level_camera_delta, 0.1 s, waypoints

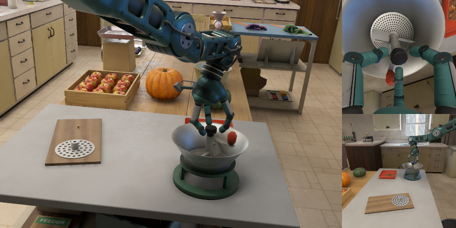R 140 447 955, 16 98 12, 79 -20 58, 46, tips 0 -31 152, 27 16 152, -27 15 152. Base. Camera 1430, 2 40 92, 100 -5 0

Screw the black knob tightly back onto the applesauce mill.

R499500500500411500501t500500500i500500500m501500500 B500500500
